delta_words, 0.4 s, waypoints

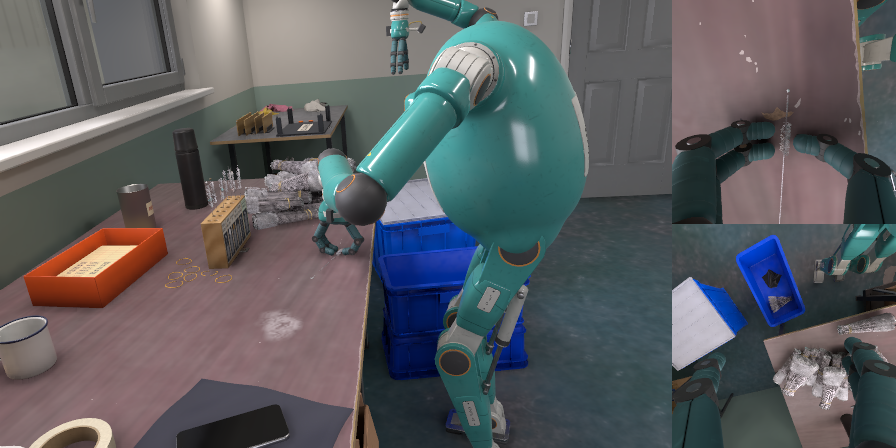R 209 132 1800, 0 100 0, -33 0 -95, 126, tips 0 -75 146, 12 74 147, -12 74 147. L -34 524 1189, -1 100 1, 90 1 -43, 17, tips 0 18 129, 12 -17 130, -12 -16 130. Base. Camera 1273, -3 35 94, 100 8 0

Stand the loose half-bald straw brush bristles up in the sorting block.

R right 0 L down 3 tipaway 0 close 7t500496501i500504501m500504501 B500500500
